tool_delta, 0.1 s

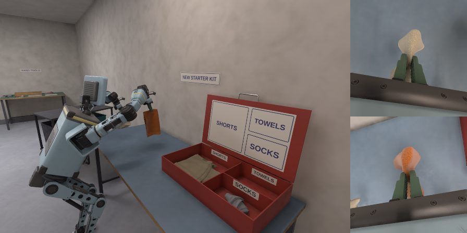R -212 359 1543, 31 93 21, 59 -1 -81, 8. L -532 450 1749, 34 91 23, 54 1 -84, 11. Base. Camera 1561, 0 26 97, 100 -1 0

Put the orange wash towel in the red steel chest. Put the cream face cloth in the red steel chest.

R500500500500500500496 L500500500500500500496 B504470499
